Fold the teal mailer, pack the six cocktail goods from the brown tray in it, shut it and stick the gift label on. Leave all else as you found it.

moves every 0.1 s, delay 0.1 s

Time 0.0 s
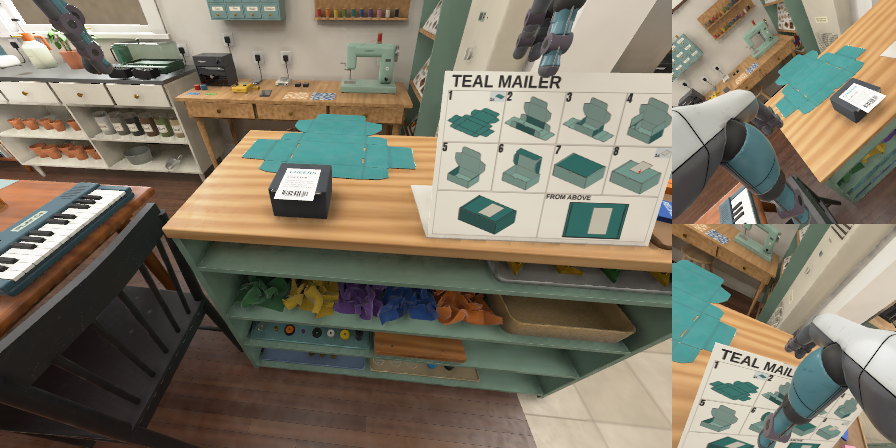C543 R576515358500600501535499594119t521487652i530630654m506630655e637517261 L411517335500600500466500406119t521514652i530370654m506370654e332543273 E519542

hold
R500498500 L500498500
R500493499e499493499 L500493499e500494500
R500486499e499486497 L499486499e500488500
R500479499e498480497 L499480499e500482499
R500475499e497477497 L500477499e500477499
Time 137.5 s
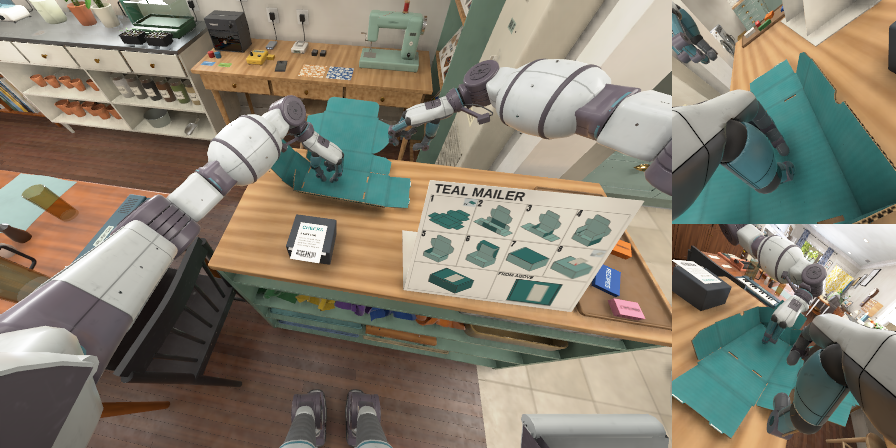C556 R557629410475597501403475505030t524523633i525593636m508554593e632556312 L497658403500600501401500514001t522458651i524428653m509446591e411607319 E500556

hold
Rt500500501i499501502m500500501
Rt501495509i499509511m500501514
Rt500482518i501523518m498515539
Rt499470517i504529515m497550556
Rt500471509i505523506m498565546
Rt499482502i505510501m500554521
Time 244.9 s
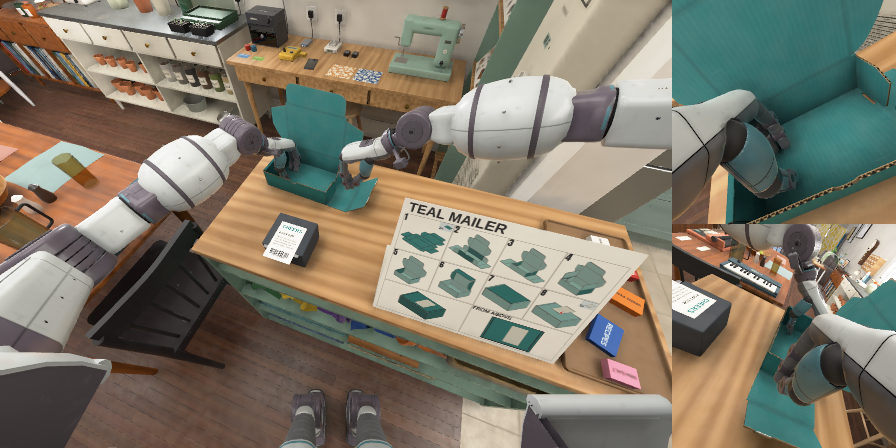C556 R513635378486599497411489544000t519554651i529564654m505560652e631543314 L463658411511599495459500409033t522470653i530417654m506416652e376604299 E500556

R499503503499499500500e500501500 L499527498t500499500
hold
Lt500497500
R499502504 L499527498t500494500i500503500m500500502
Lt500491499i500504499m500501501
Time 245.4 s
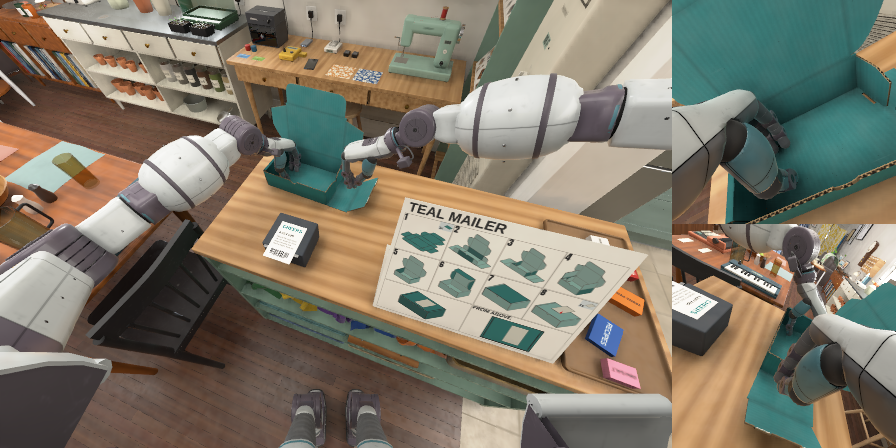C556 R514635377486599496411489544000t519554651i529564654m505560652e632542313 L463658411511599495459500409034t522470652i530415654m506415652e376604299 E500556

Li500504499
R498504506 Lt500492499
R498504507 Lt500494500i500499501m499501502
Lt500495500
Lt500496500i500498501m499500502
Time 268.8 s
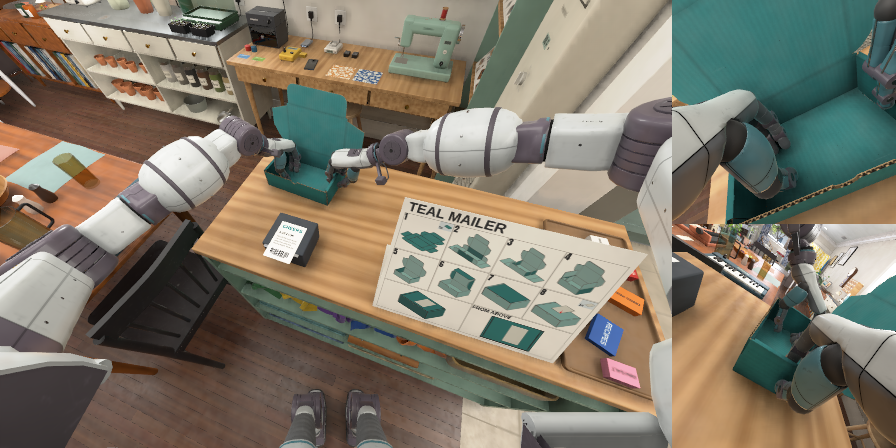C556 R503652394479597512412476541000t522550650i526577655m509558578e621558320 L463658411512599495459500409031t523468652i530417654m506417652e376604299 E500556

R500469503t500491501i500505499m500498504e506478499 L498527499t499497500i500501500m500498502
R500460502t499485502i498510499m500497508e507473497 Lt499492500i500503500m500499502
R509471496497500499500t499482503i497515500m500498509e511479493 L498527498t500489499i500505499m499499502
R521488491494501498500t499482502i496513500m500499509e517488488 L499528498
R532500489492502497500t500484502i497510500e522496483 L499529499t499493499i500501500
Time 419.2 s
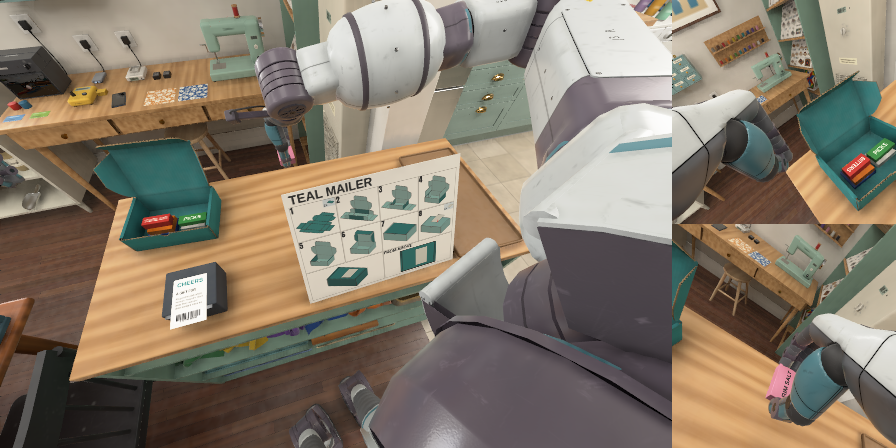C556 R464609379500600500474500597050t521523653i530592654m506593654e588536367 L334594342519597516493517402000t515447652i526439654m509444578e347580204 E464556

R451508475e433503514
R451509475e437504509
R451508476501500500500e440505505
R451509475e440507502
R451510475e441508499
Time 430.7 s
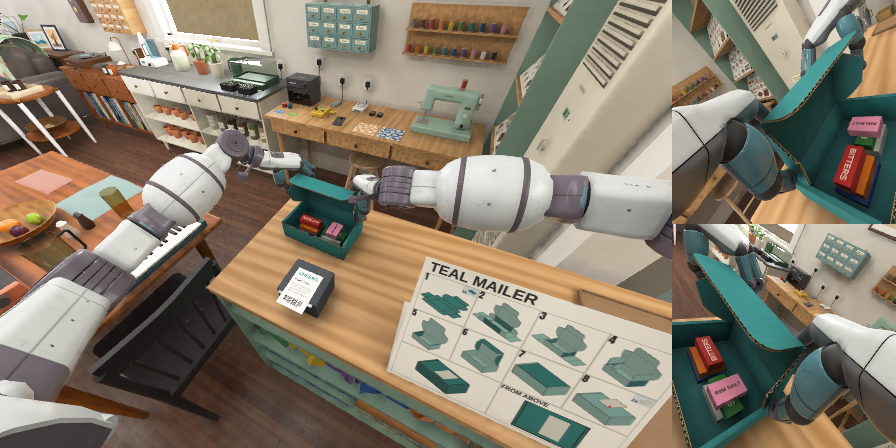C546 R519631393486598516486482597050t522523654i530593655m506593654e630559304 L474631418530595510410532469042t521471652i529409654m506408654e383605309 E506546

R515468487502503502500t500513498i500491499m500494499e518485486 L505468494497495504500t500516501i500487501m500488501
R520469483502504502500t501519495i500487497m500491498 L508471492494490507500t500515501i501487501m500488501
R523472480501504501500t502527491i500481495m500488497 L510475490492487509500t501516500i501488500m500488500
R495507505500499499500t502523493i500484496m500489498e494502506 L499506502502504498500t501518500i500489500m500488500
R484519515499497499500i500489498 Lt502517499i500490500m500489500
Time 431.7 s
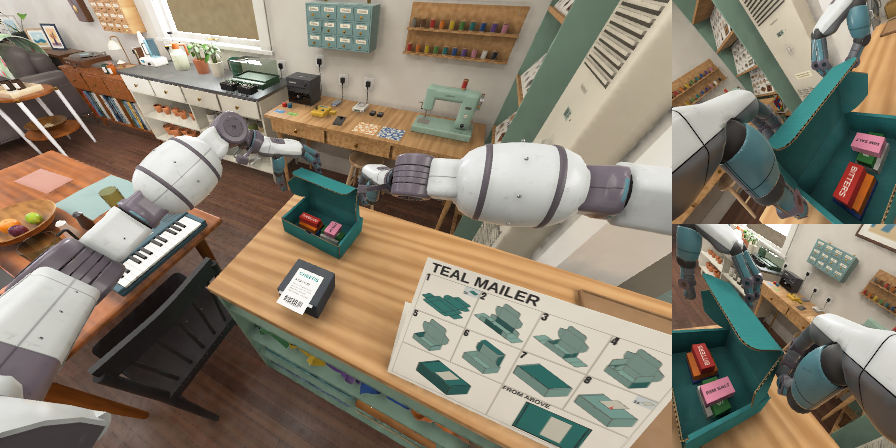C546 R523621389485597519489479597000t524556646i530571651m506576651e636553299 L475621416526596509411527464104t521506653i530381655m506381655e380599311 E506546

Rt498475506i500515503m500510503 Lt500498500
R501500500m500505501 L499501501499499501500
R511489489501502501500 L505492495496494504500
R521477479502503502500 L512481489494489508500
R526472473502504502500 L516476485493486510500
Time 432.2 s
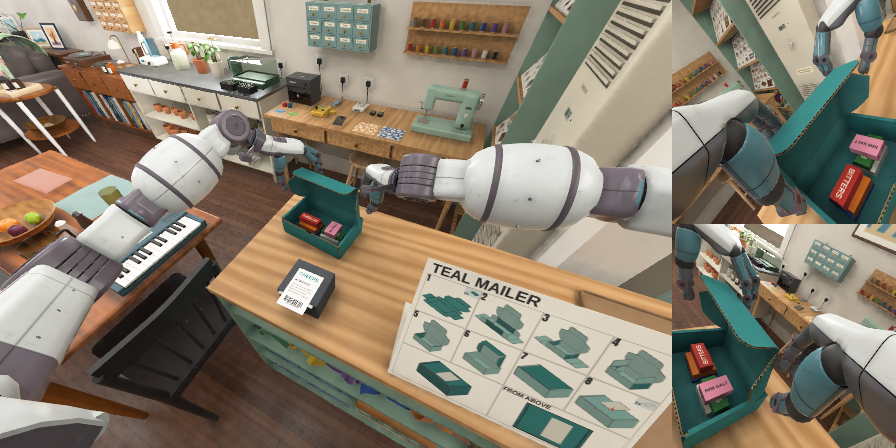C546 R527618386485597520491478597037t521529653i530587654m506587654e639553296 L476619414522597507412522457101t521503653i530381655m506381655e380598310 E506546

R526473473501504502500e524487473 L516479485492486510500
R522475474501504502500e522487473 L515484486491486510500
R517475476501503502500e520488474 L515487487491486510500
R514475477501503501500 L516489487491485510500
R513477478501503501500 L518492485491485510500
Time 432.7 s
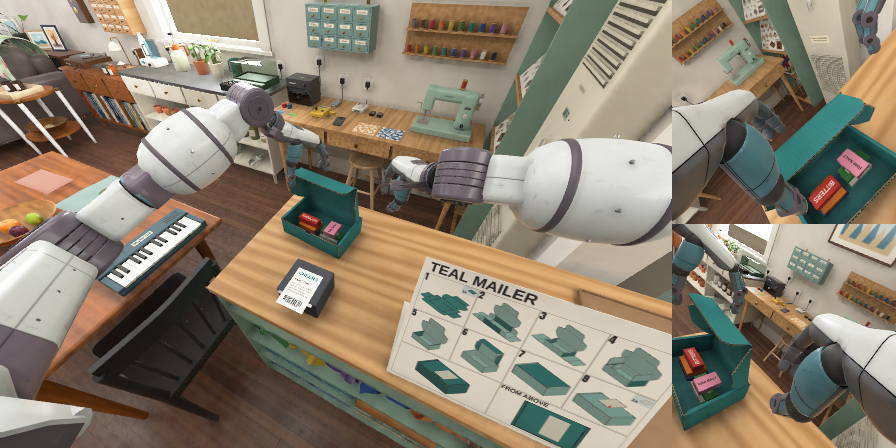C546 R538603373482595525499474597038t521529653i530587654m506587654e650547282 L483610407502600495425499434101t521503653i530381655m506381654e382589318 E506546

R511480481 L520492483491486510500
R508484486 L520493483491486510500
R504492493 L519495484492487510500
L516497487493488509500
L509499493495493506500
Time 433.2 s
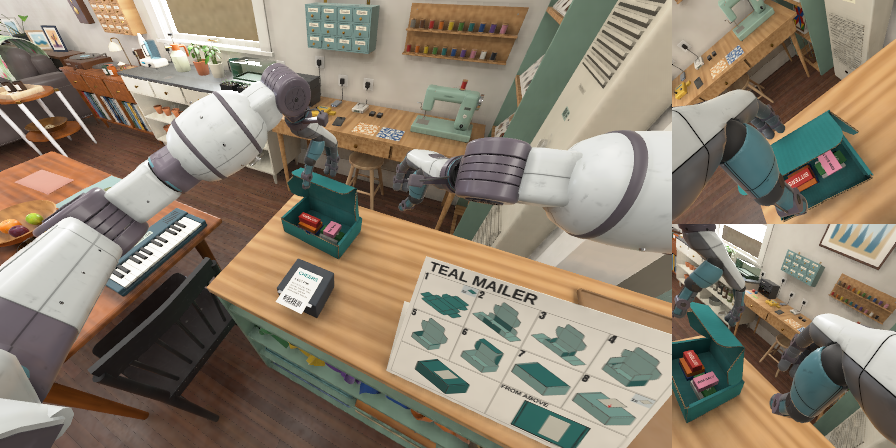C546 R542595365482595526501473596038t521529653i530587654m506587654e655544274 L492606397488597479447476419101t521503653i530381655m506381654e392583327 E506546

hold
hold
hold
R501504506498499500500t500498500i500502500m500502500 L497487505
R502510512497499500500t500494500i500505500m500506500 L492476513500501499500t500498500i500501500m500502500
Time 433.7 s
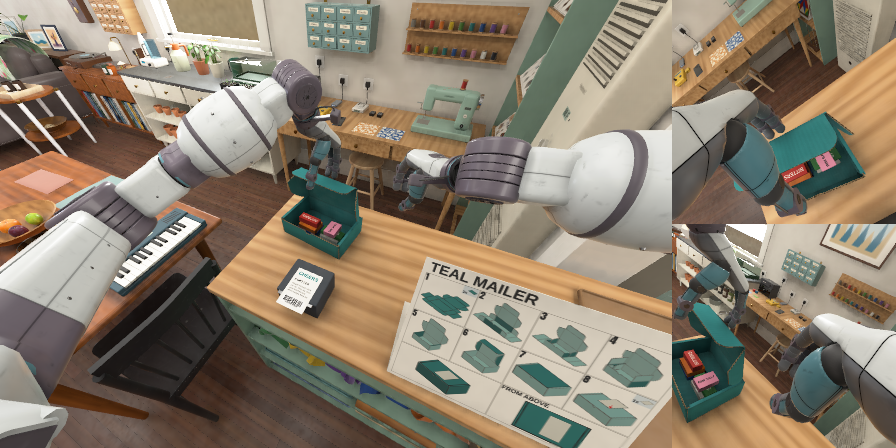C546 R542596365482595526501474597038t521529653i530587654m506587654e656544274 L493605396485596476451472418101t521503653i530381655m506381654e396582330 E506546

R502514517497499501500t500493500i500507500m500507500 L484473521502506496500t500495500i500505500m500505500
R501516519496498501500e495501508 L476482526504512492500t500492500i500508500m500508500
R500516519496498501500e494500509 L469489529506515490500t500490500i500510500m500510500
R499514519496498501500 L466493529506516489500t500489500i500510500m500511500
R499516519496498501500 L466499529506516489500t500489500i500511500m500511500
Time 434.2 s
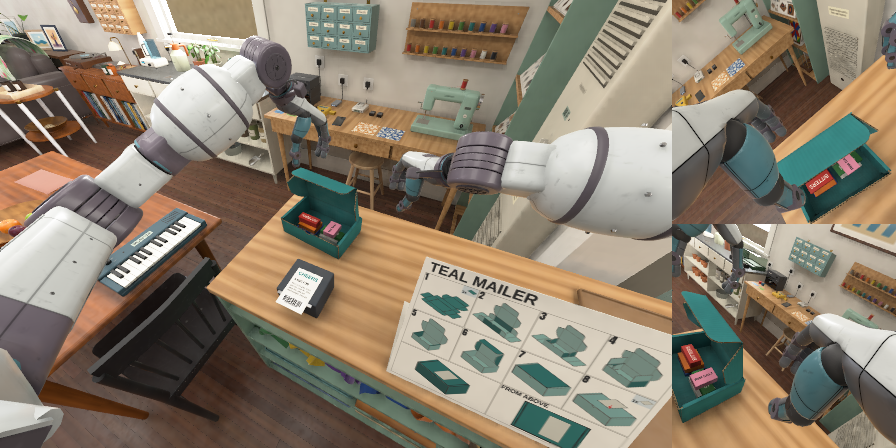C546 R542603374480596518498481598052t521522653i530594654m506594654e653545278 L483595409493598483434483427083t522494653i530391655m506390654e391578329 E506546

R500517520496498501500 L468503530506516489500t500490500i500511500m500511500
R499516521496498501500 L470506531506516489500t500491500i500510500m500505500
R497516520496498501500 L471510531506515490500t500498500i500504500m500505500
R494515519496498501500e488501515 L475517530506515490500t500498500i500503500m500504500
R492514518496498501500e487500517 L481524528506515490500t500502500m500501500
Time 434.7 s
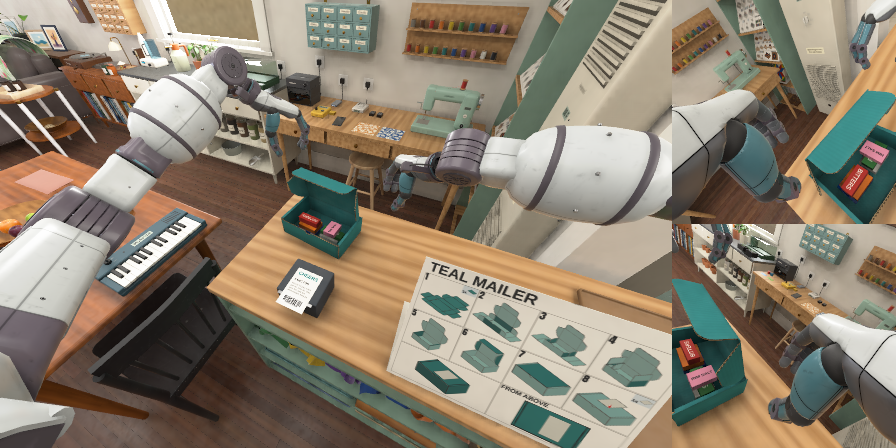C546 R541612385478597509494489599052t521522653i530594654m506594654e649547285 L467598426509599493414504449058t522482653i530404655m506402655e388581326 E506546

R488512518496498501500e485501519 L492533522505515490500t500493499i500506499m500502499
R484513515496498501500e484503520 L503539514505514492500t500499500i500501500m500501500
R481508514497498501500 L515536503504508495500t500498500i500501500
R480506512497499501500 L522530493i500497500
R479505509 L521522485500500501500i500498500
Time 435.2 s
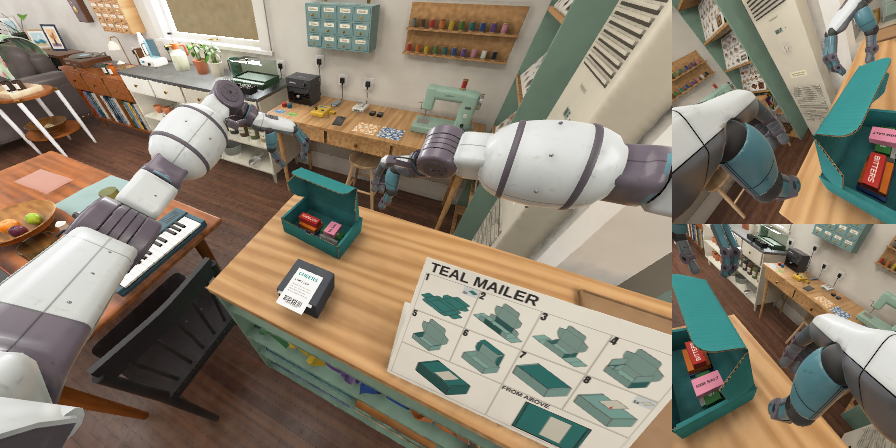C546 R533618393476597501490497599052t521522653i530594654m506594654e641547294 L469615433523597496407521469053t522479653i530407655m506405654e396588327 E506546

R479504508 L517511483
R480503506 L509504489
R483503504e487500511 L502503495
R486501497 L496500494
R489500491 L494499488
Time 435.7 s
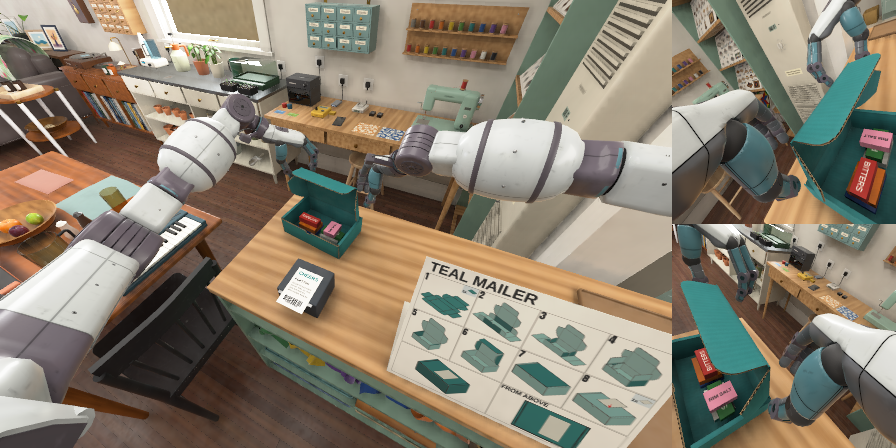C546 R523620397476597500491498600052t521522653i530594654m506594654e633549303 L474620428522598497407520469054t522479653i530405655m506405654e396594324 E506546

R488502490 L498502484
R485501496 L505502484
R484500503 L509500488e493503495
R487502506 L511502491e496502497
R489502507 L512502493t500499500
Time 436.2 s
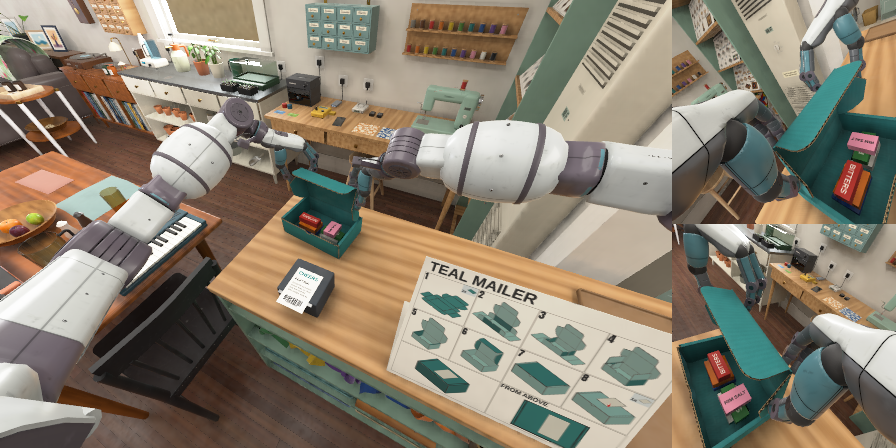C546 R516621395476597500491497600052t521522653i530594654m506594654e629550306 L475620421521598497407519469054t521480653i530405655m506405654e391597320 E506546

R490500506 L511501494
R494501503 L507501496
hold
R500500501
Rt501501500 Lt501498500
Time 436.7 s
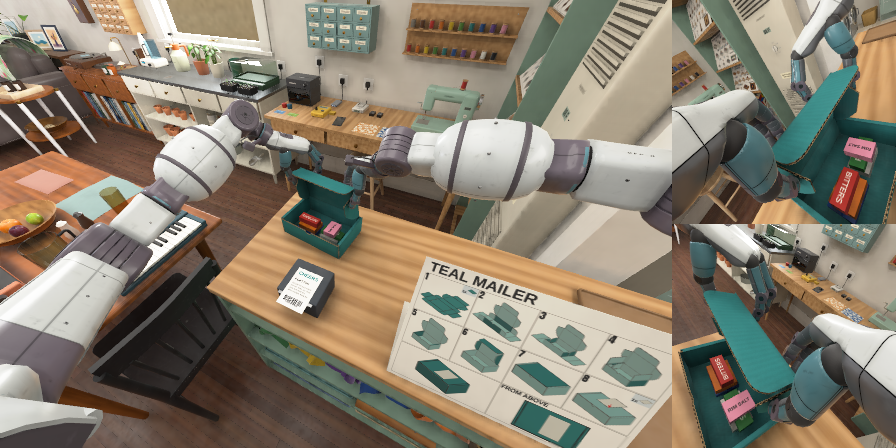C546 R513621397476597500491497600053t521521653i530594654m506594654e626551309 L479621418522598497407520469054t521480653i530405655m506405654e391598319 E506546

hold
Rt502502500
R499502498501500499500 L499502498501500499500
R497504496502500499500 L497504495503500498500t502498500
R496506494503500498500 L495507493504500497500
R495507493503500498500e499502501 L495507492505500497500
R495507493503500498500 L495508492505500497500
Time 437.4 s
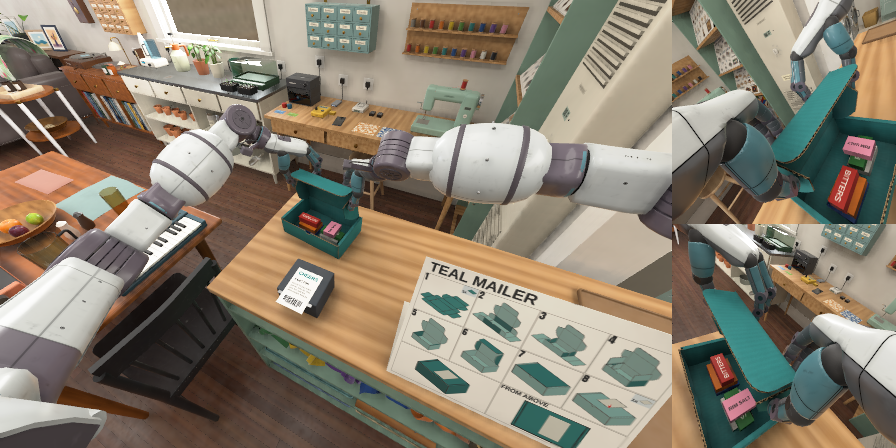C546 R512622395478597503490495599052t522522653i530594654m506594654e626552309 L478622417524597500407523470053t521479653i530405655m506405654e388600316 E506546

R496508493503500498500t501501501 L495509492505500497500
R497510493503500498500 L495510493505500497500
R497510494503500498500 L495510494505500497500
R497509495503500498500 L496511494504500497500
R498510495503500498500i500499500 L496510495505500497500
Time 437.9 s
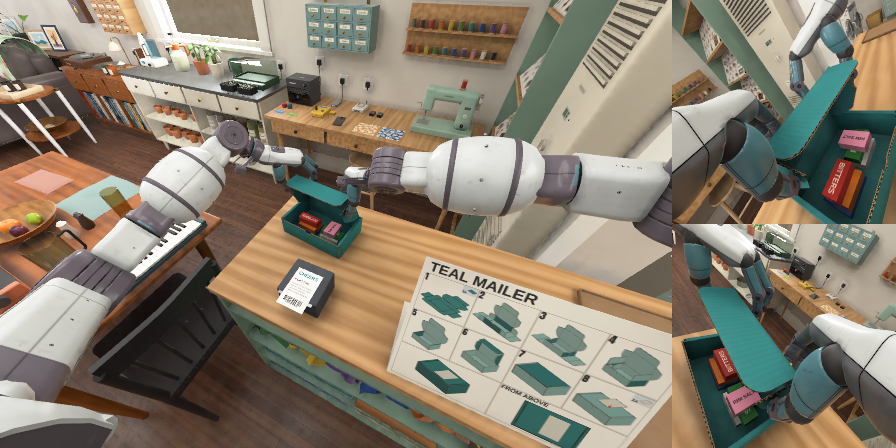C546 R510626392481598508490490599053t522522654i530595654m506594654e625555309 L475627413529595509409531472053t522479653i530405655m506405654e383606308 E506546

R498510496503500498500t500501499 L496511495505500497500t500499500
R498510496503500498500 L497511496505500497500i500501500
R498510496503500498500i500498500 L497511497505500497500
R499510497503500498500e498504501 L497511497504500497500
R500510497503500498500t499502500 L497511497504500497500
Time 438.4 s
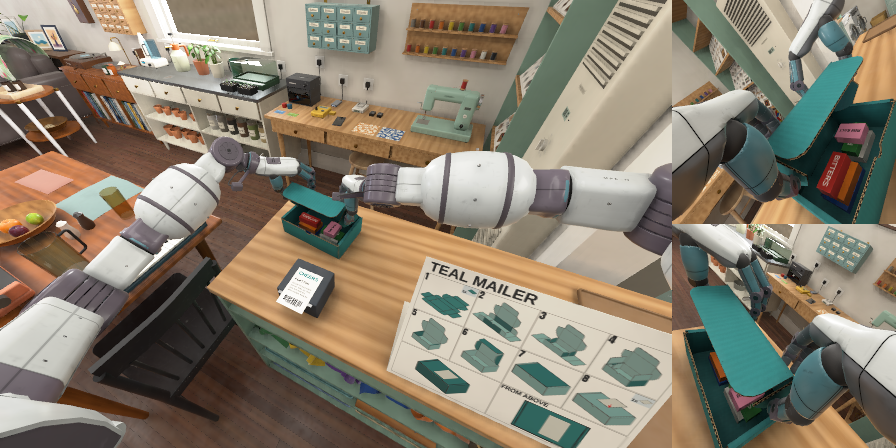C546 R509631390484598514490484598053t522521653i530595654m506594654e625559309 L473632411535592517411538475053t522479653i530404655m506405654e380611302 E506546

R500508498503500498500 L497509498505500497500t500499500
R500508498502500498500i500498501 L498508498504500498500i500502500
hold
L500501501
Ri501498500 L500501501t499499500i501502500
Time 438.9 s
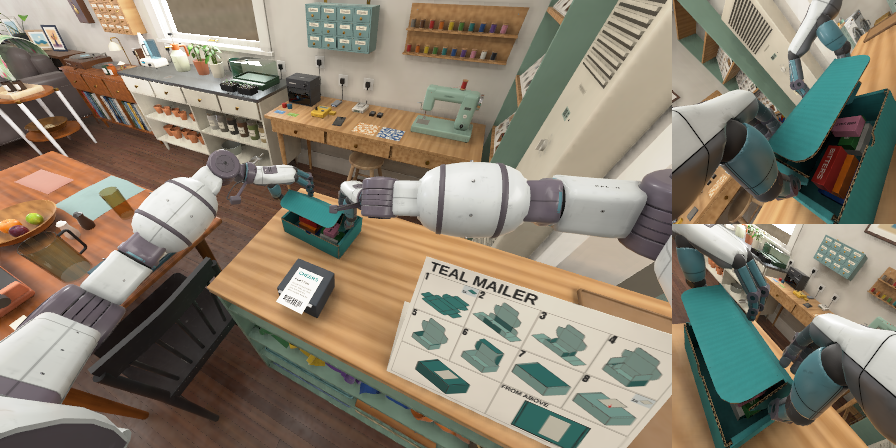C546 R509634389487597519489480597052t521522653i530594655m506594654e624561309 L472635410539589523413543478053t522479653i530405655m506405654e379615297 E506546

hold
Rt501501499
Ri500499499
Li500501500
Rt501501500 Lt501499500
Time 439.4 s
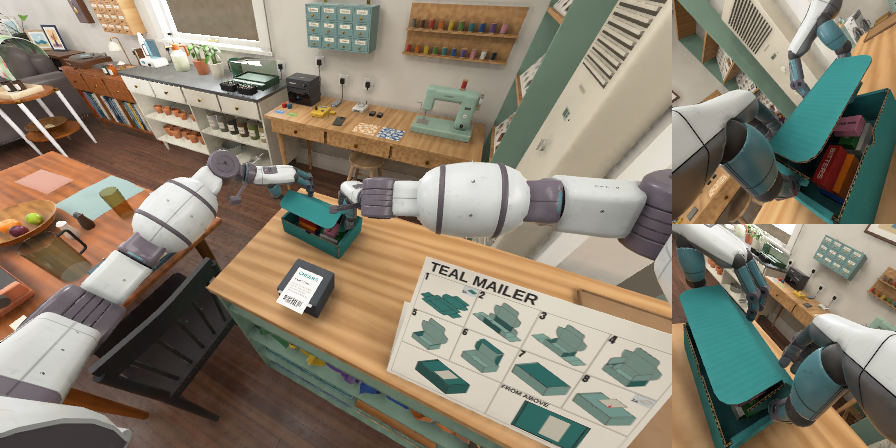C546 R509634389487597519489480597052t521522653i530594655m506594654e624561309 L472636410539589523413543478053t521479653i530405655m506405654e379615297 E506546

R503501499 L497500503
R506501497 L493498505t501500500i499499500m500498500
L493490505499499500500t501504500i499495500m500495500
Rt501501501 L496482503498498502500t501509500i499491500m500492500
Rt500500501i499498500 L498478502495494505500t500512500i500489500m500490500
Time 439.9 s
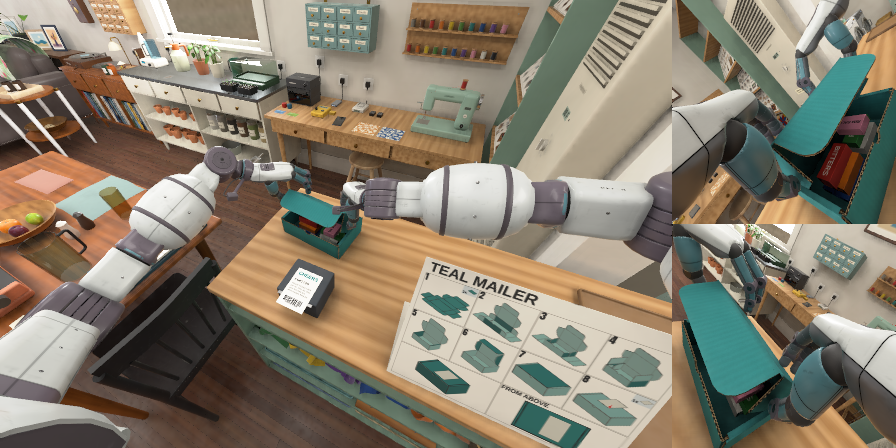C546 R511634388487597519489480597052t521523653i530595654m506594654e625561307 L470633412538590523413543477058t522481653i530403655m506402655e378614297 E506546

Rt500499500 L500478501492490508500t500512500i500489500m500489500e489475511
Rt500499500i499497500 L501479500490487509500t500511500i500489500m500489500
Ri500497500 L501479497490487509500t500511500i500489500m500489500
L502482493490487509500t500511500i500489500m500489500
L502482492490487510500
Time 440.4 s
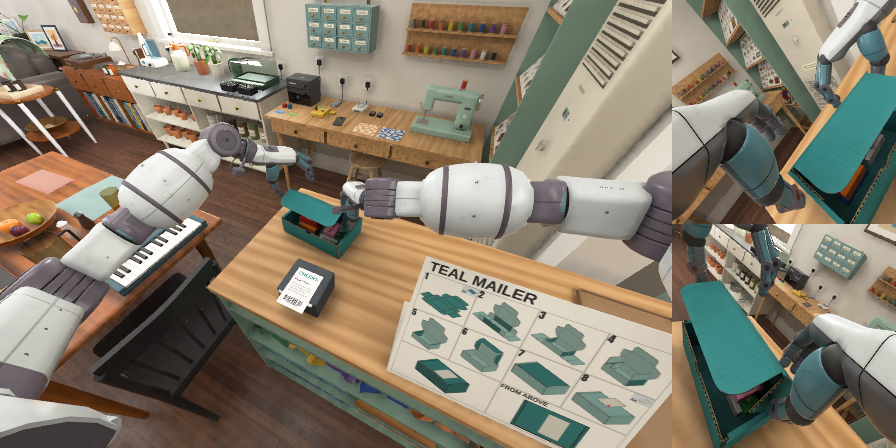C546 R511635389487597518489480597053t521522653i529595655m506594654e625561308 L469622411520597514415524454094t522499654i530385655m506385655e374603303 E506546

L503483490490488510500
L506486488490488509500
L510490486490487509500
L513495487490487509500
Ri501497500 L515499488490488510500
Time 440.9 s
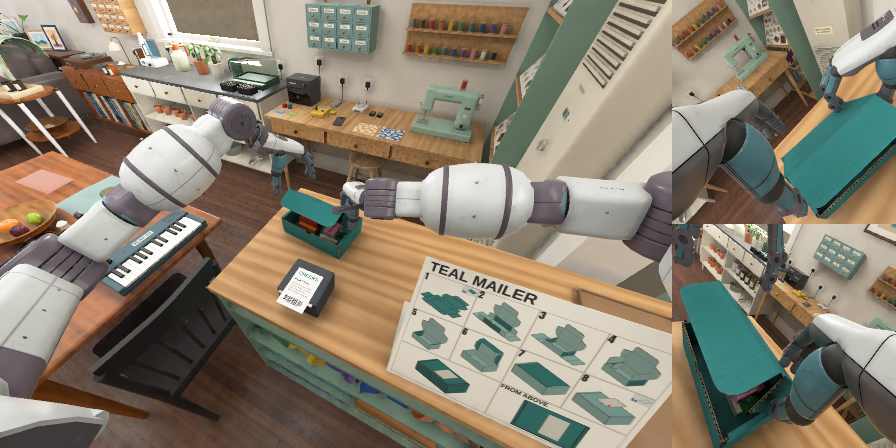C546 R511635389487597519489480597053t521522653i529595655m506594654e625561308 L472615405501600499426500433105t522505653i530379655m506379655e375595310 E506546

L516502489490488510500
Ri501496500 L517506490490487510500
L515510492490488509500
L512513494493492507500
Ri500497499 L509516495496496504500
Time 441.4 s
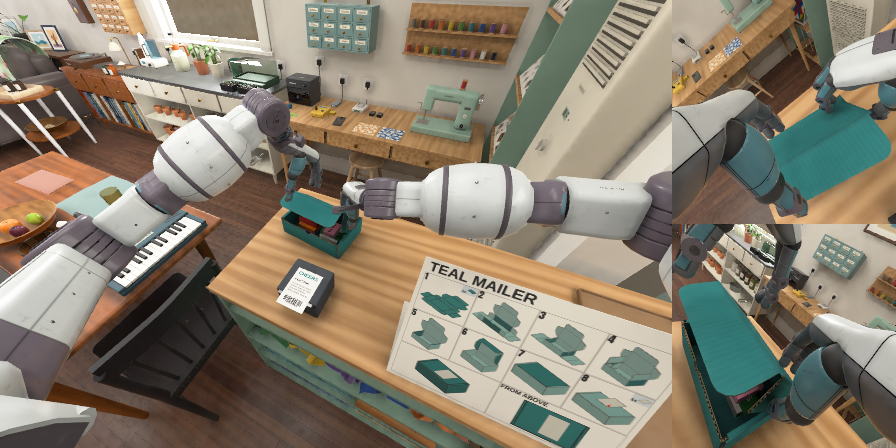C546 R511635389487597519489480597052t521522653i530594655m506594654e625561308 L479618398487597480445476420105t522505653i530379655m506379655e385592319 E506546

Ri499497499 L505517496
L502515498500499500500t500499500m500501500
L499512498502500499500i500501500m499500500
Ri500497500 L498510497504500498500t500493501i500504501m500502500
L498510497505500497500t499500500i500500499m500501500
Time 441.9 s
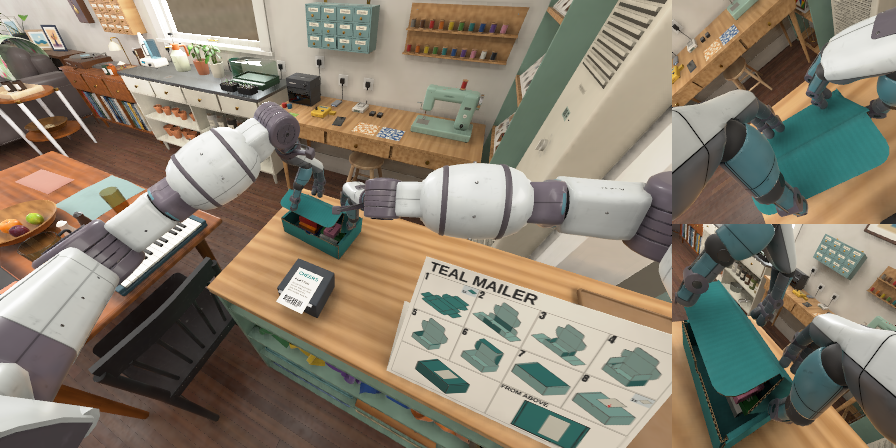C546 R511635388487597519489480597052t521521653i530594654m506594654e625561308 L480626396486597479447475419104t522504654i530380655m506380655e388595319 E506546

L498510496505500496500t500497500i500502500m500505500
L497508496507500495500i500505499m500505500
R501499500i500498500 L497505497510500494500t500503500m500506500
R505494498 L498505496510500494500i500507500m500499500
R509488497 L498505496510500494500i500505500m500498500
